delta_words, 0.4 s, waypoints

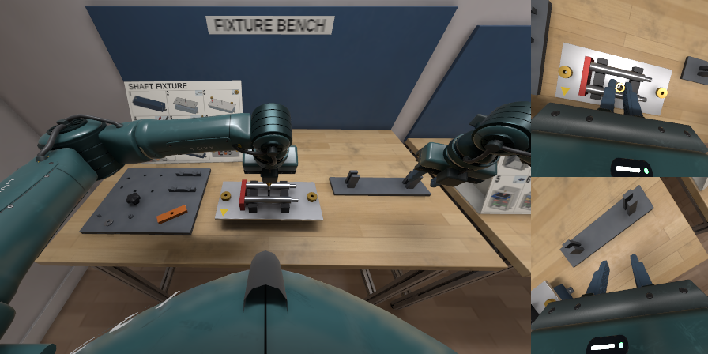R 398 338 321, 17 91 37, 92 -1 -40, 38. L 10 345 340, 0 91 41, 100 0 0, 15. Base. Head 0 46. Camera 491, 0 72 70, 100 0 0

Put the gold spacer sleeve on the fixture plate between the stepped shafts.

R right 0 L down 10 away 2 close 14 B500500500 E500500
